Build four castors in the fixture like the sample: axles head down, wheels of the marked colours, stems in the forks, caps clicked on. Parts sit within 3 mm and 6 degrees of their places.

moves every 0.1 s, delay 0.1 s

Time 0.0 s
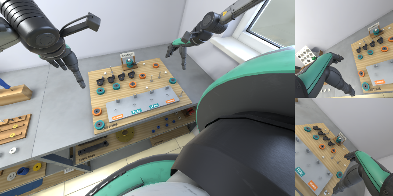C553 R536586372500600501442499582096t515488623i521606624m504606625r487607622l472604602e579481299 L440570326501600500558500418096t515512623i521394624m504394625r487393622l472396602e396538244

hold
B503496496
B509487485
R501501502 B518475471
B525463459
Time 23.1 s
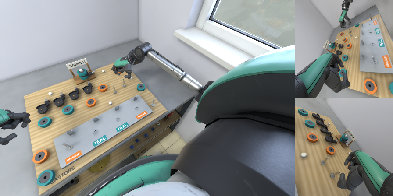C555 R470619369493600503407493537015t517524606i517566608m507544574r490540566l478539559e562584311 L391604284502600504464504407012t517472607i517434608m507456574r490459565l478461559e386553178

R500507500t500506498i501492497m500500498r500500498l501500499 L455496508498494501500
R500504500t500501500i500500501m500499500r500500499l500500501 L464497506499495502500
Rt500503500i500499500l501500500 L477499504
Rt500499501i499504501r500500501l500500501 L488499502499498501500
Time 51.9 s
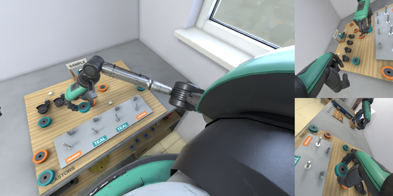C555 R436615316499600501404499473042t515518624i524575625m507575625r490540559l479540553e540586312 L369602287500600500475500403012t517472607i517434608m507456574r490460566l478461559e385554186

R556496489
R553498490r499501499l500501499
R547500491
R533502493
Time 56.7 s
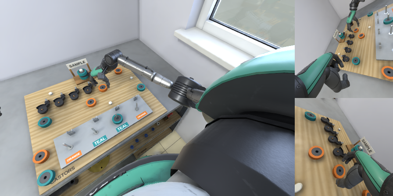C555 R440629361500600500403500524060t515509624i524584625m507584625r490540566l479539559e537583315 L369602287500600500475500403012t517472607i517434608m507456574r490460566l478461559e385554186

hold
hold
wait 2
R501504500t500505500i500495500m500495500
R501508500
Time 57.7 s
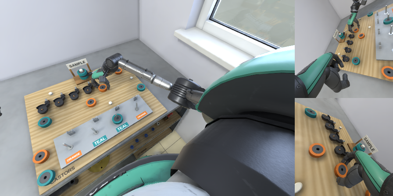C555 R440633361500600500403500524048t515515624i524578626m507577625r490540566l479539560e536584314 L369602287500600500475500403012t517472607i517434608m507456574r490460566l478461559e385554186

R500501500t500499500i500495500m500495500
R500500500t500503500i499498500m500499500
R501496500t500510499i499496499m500496499r500500498l500500498
R503489499t501518497i499494499m500495498r500500497
R509478494500499500500t501519497i499492499m499493498l501500497
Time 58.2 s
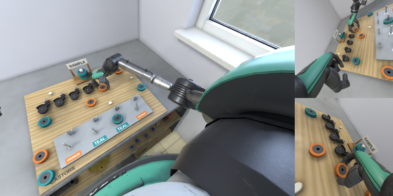C555 R441633361500600500403500524044t515516625i524575625m507575625r490540565l479539559e536584314 L369602287500600500475500403012t517472607i517434608m507456574r490460566l478461559e385554186

R518471488500496500500t501519497i499490499m499491498r500500497
R529470480499494500500i499489498m500490498r500500497l501501497
R537474475499492499500
R542479471499490499500r500500497l500500498
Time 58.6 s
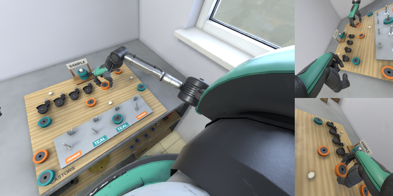C555 R448623356499600501402499519042t515517624i524575626m506574625r490540562l479539556e546583315 L369602287500600500475500403012t517472607i517434608m507456574r490460566l478461559e385554186

R544484470499490500500i499491498r500500497l500500498
R545488469499490500500
R545491469499490499500
R546494469499490499500r500501498l500501498
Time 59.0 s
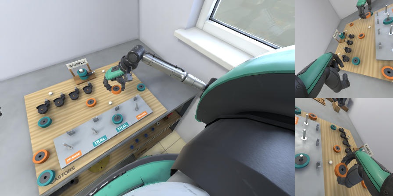C555 R466615344499600501400499506042t515517625i524574625m507574625r490540559l479540553e566581312 L369602287500600500475500403012t517472607i517434608m507456574r490460566l478461559e385554186

R546496470499490499500
R543498471499490500500
R537500474499491500500r499501499l500501499e540466491
R526502482499494499500
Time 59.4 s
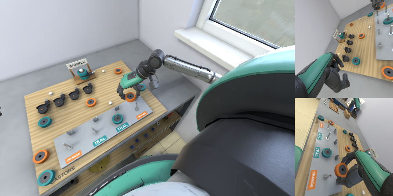C555 R486613330499600501401499490042t515517625i524574625m507574625r491541557l479541551e587572307 L369602287500600500475500403012t517472607i517434608m507456574r490460566l478461559e385554186

R514503490499497499500
R506503496r500502499
R502503499
hold
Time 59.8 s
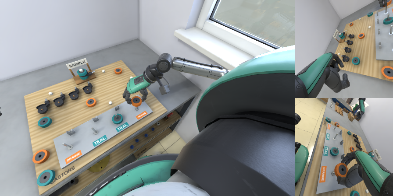C555 R492614326500600500401500486042t515517625i524574625m507574625r490542556l478542551e595564305 L369602287500600500475500403012t517472607i517434608m507456574r490460566l478461559e385554186

hold
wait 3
R500501500
R500502500
R500504500
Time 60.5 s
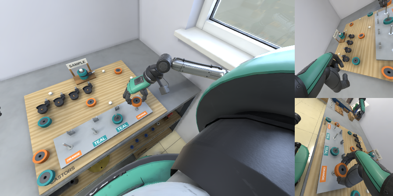C555 R492615326500600500401500486042t515517625i524574625m507574625r490543556l478542551e595564305 L369602287500600500475500403012t517472607i517434608m507456574r490460566l478461559e385554186

R500506500
R500511500
R500516500
R500520500
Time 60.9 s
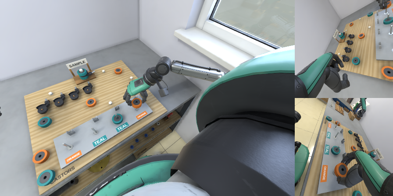C555 R492619326500600500401500486042t515517625i524574625m507574625r490543556l478542551e594565305 L369602287500600500475500403012t517472607i517434608m507456574r490460566l478461559e385554186

R500521500
R500519500
R500515500
R500510500
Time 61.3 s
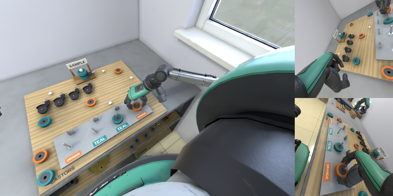C555 R492627326500600500401500486042t515517625i524574625m507574625r490543556l478542551e593569303 L369602287500600500475500403012t517472607i517434608m507456574r490460566l478461559e385554186

R500505500
R500502500
hold
hold
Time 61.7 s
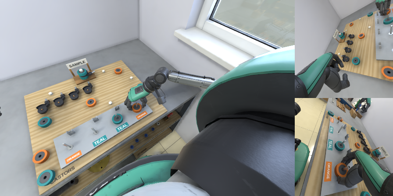C555 R492630326500600500401500486042t515517625i524574625m507574625r490543556l478542551e593570303 L369602287500600500475500403012t517472607i517434608m507456574r490460566l478461559e385554186

Rt501510499i500495500m500496499
R500499500t500501500i500499500m500499500
R500496500t500499500i500501500m500501500
R499490500t500499500i500502500m500502500
R496478500t500498500i500503500m500502500
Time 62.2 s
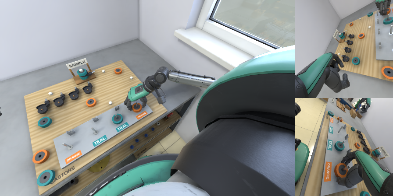C555 R492628326500600500401500486046t515514625i524575626m507575626r490543556l478542551e593570303 L369602287500600500475500403012t517472607i517434608m507456574r490460566l478461559e385554186

R490468501500502500500t500498500i500503500m500503500
R478464503500504500500t500493500i500508500m500508500r500498504l500499503
R467466504500506500500t500495500r500499504
R457476506500507500500r500498507l501498506
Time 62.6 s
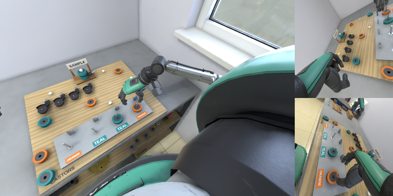C555 R485616327500600500401500490055t515511625i524581626m507581626r490542558l478541552e590570306 L369602287500600500475500403012t517472607i517434608m507456574r490460566l478461559e385554186

R451487507500509500500l500499504
R449496507500509500500r500500504l500500503
R449502507500509501500t500501500r500500502l500500502
R449506507500510501500r500500502
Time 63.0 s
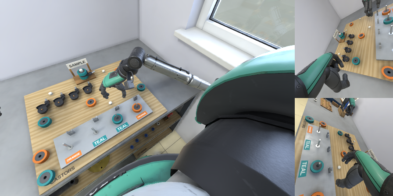C555 R465611330501600500400501502061t515508625i524584626m507584626r490541563l478540557e570580311 L369602287500600500475500403012t517472607i517434608m507456574r490460566l478461559e385554186

R449510507501510501500
R450515507501509500500r500500502l500500501
R453519506501509500500r500499501
R458525506501508501500
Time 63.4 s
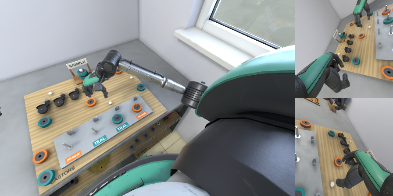C555 R443616333501600499401501516060t515509625i524584626m507584626r490541565l478540558e549586312 L369602287500600500475500403012t517472607i517434608m507456574r490460566l478461559e385554186

R466529505501506501500l501500501
R479527503500504501500
R490521502
R498514501501501501500
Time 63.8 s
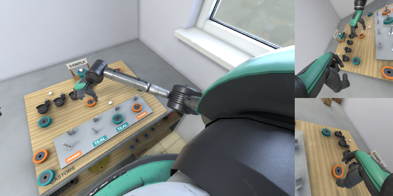C555 R431626335501600499403501524060t515509625i524584626m507584626r490540566l479540559e535588310 L369602287500600500475500403012t517472607i517434608m507456574r490460566l478461559e385554186

R500508500
hold
hold
hold
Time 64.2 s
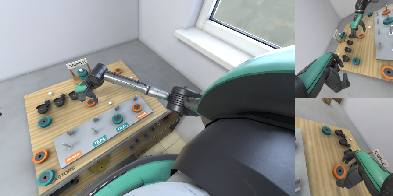C555 R430629335500600500403500524060t515509625i524584626m507584626r490540566l479540559e535589309 L369602287500600500475500403012t517472607i517434608m507456574r490460566l478461559e385554186

hold
R501500500
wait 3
R501504500t500504500i499496500m500495500
R501508500
R501510500i500496500m500495500
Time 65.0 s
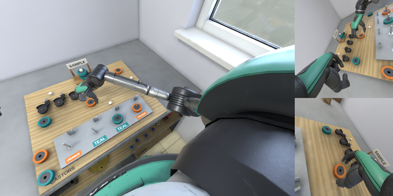C555 R431630335500600500403500524056t515511625i524583626m507582626r490540566l479540559e535589308 L369602287500600500475500403012t517472607i517434608m507456574r490460566l478461559e385554186

R500508500t500504500i500495500m500494500
R500505499t500504500i500495500m500494500
R500502499i500495500m500494500
Rt500504500i500494500m500499500
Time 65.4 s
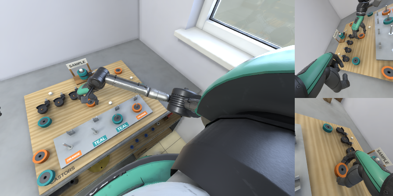C555 R431633335500600500403500524046t515515625i524577626m507576626r490540566l479540559e535589308 L369602287500600500475500403012t517472607i517434608m507456574r490460566l478461559e385554186

Rt500499500i500494500
R500496500t500503499i500498499m500497499
R500490499t501510498i499496499m500493498r500501498l500500499
R500480492t501518497i499494498m499491497r500500497l500500497
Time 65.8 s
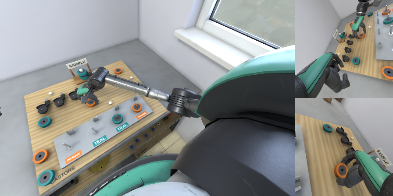C555 R430633335500600500403500524045t515514625i524574626m507575626r490540566l479540559e535589308 L369602287500600500475500403012t517472607i517434608m507456574r490460566l478461559e385554186

R499472482t501519497i499492499m499491498
R497470470t501519497i499491499m499490498r500500497
R495473460r500500497l501501498
R495478453m500490497l501501498
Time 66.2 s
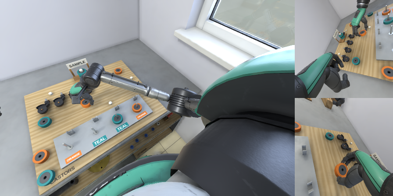C555 R429621325500600500403500524043t515516624i523574626m506574626r490540562l479540557e535589308 L369602287500600500475500403012t517472607i517434608m507456574r490460566l478461559e385554186

R495483450r500500497l501501498
R495487449l500500498
R495490449
R495493448r500501497l500500498
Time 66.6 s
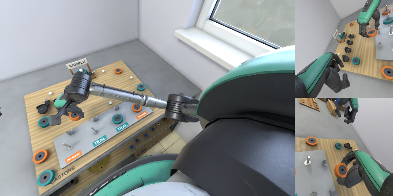C555 R427615304500600501403500524042t515516624i523574626m506573625r490540559l479541554e532592303 L369602287500600500475500403012t517472607i517434608m507456574r490460566l478461559e385554186

R495496449
R495498453
R496499460499500500500t500519497r499501499l500501499
R498502473
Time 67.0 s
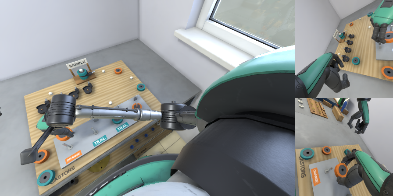C555 R425613286500600501403499524042t515516624i523574626m506573625r491541557l479541552e527595296 L369602287500600500475500403012t517472607i517434608m507456574r490460566l478461559e385554186

R499503486
R499503495r500502499l500500499
R500503498
hold
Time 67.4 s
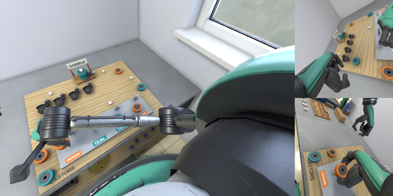C555 R424614278500600500403500525042t515516624i523573626m506573625r490542556l478542551e525597293 L369602287500600500475500403012t517472607i517434608m507456574r490460566l478461559e385554186

hold
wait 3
R500500501
R499502501
R499504500
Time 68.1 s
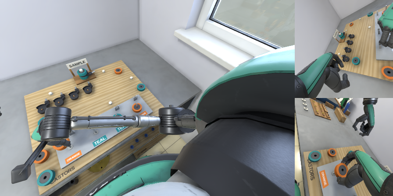C555 R425615278500600500403500524042t515516624i523573626m506573625r490543556l478541551e525597293 L369602287500600500475500403012t517472607i517434608m507456574r490460566l478461559e385554186

R500506500
R501511500
R501516500
R500520500
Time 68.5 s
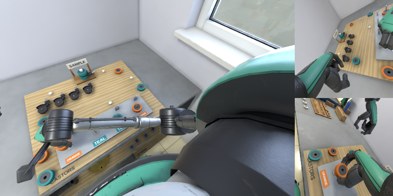C555 R424619278500600500403500524042t515516624i523573626m506573625r490543556l478541551e526597292 L369602287500600500475500403012t517472607i517434608m507456574r490460566l478461559e385554186

R500521500
R500519500
R500515500
R500510500
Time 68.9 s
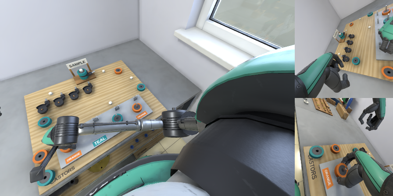C555 R424627278500600500403500524042t515516624i523573626m506573625r490543556l478541551e529598291 L369602287500600500475500403012t517472607i517434608m507456574r490460566l478461559e385554186

R501506500
hold
hold
hold
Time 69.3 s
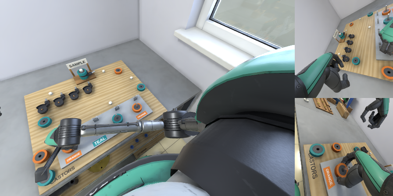C555 R425630278500600500403500524042t515516624i523573626m506573625r490543556l478541551e530599291 L369602287500600500475500403012t517472607i517434608m507456574r490460566l478461559e385554186

Rt500509499i500496499m500495499
R500498500t501500500i500499500m500499500
R500495500t500499500i500501500m500501500
R499492498t500499500i500502500m500502500
R495490491500503500500t500499500i500503500m500503500
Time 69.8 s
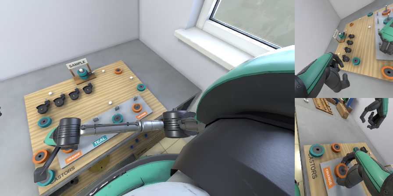C555 R425629278500600500403500524045t515514625i524574626m506574626r490543556l478541551e530599291 L369602287500600500475500403012t517472607i517434608m507456574r490460566l478461559e385554186

R491489481500506500500t500498500i500503500m500503500
R485492468500509499500t500493500i500509500m500509500r500498504l500499503e476500480
R481497458500511499500t500495500e469496480
R479501456500512500500t500497500r500498507l501498506e465490488
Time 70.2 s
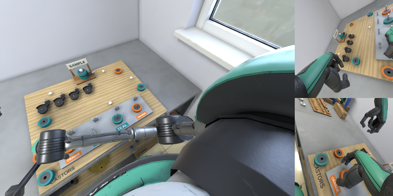C555 R419625268500600499406500534056t515510625i524581626m506581626r490542558l478541552e523599286 L369602287500600500475500403012t517472607i517434608m507456574r490460566l478461559e385554186

R481504460501511500500e465486496
R487507471501509500500t500501500l500500503e472487499
R492508481500506500500r500500502l500500502e482490501
R496507491r500500502l500500502e491493503
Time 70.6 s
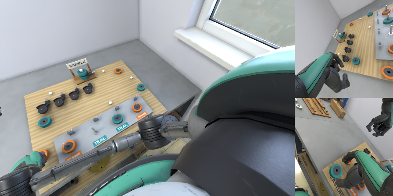C555 R413627253500600501412500548061t515509625i524584626m506585626r490541563l478540557e510594282 L369602287500600500475500403012t517472607i517434608m507456574r490460566l478461559e385554186

R499504497r500500502e496495505
R501502500r500500502e499498504
Rl501500501
R500500500
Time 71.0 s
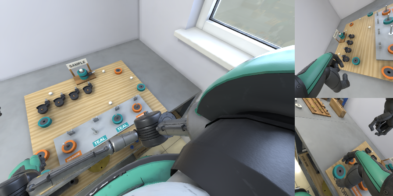C555 R412629252500600500413500549060t515509625i524584626m506585626r490541566l478539559e507592284 L369602287500600500475500403012t517472607i517434608m507456574r490460566l478461559e385554186

hold
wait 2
R501504500t500504500i500496500m500495500e500499503
R502508500e500498505
R502509500t500504500i500496500m500495500e500497506
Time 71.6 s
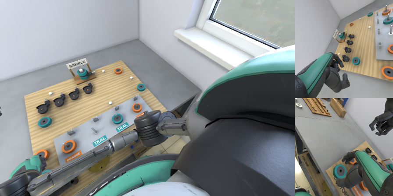C555 R412630252500600500413500549057t515511625i524583626m506583626r490541566l479539560e507592284 L369602287500600500475500403012t517472607i517434608m507456574r490460566l478461559e385554186

R501507500t500504500i500495500m500494500e499496506
R500505500t500504500i500495500m500494500e497496506
Rt500504500i500495500m500494500e497496506
R500501500t500504500i500494500m500497500
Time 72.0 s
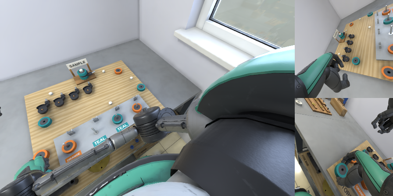C555 R412633252500600500413500549046t515515625i524577626m506576626r490541566l479539560e506590287 L369602287500600500475500403012t517472607i517434608m507456574r490460566l478461559e385554186

R500499500t500499500i500494500m500499500
R501496500t500501500i500499500m500498499e498497503
R502490500t501509499i499497499m500495498r500500499l500500499e497494507
R504479505t501517497i499495498m500492497r500500497l500500497e497491514
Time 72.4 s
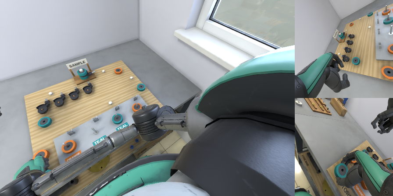C555 R413632252500600500413500549046t515514625i524574626m506574626r490541566l479539560e505589288 L369602287500600500475500403012t517472607i517434608m507456574r490460566l478461559e385554186

R508470511t501520496i499492498m500491497e497486523
R516466520m500491498r500500497e503482532
R523467528t501518497i499491499m500490498r500500497l501501498e513485535
R528473534l501501498e524490533
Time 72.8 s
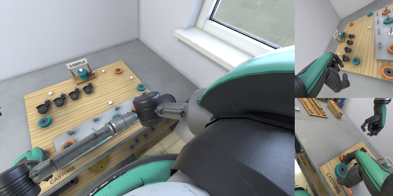C555 R417620258499600500413499549043t515516624i524574625m506574625r490541563l479539557e505584297 L369602287500600500475500403012t517472607i517434608m507456574r490460566l478461559e385554186

R531480537r500500497l501501498e531494531
R532485539r500500497l500500498
R533490540
R533495541r500501497l500500498
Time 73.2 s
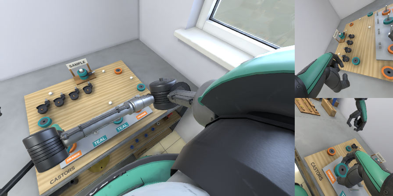C555 R429612271499600500413499549043t515516624i524574626m506574626r490541560l479540554e518581311 L369602287500600500475500403012t517472607i517434608m507456574r490460566l478461559e385554186

R533499540
R530502536e544489518
R525505531r499501498l500501499
R517507521
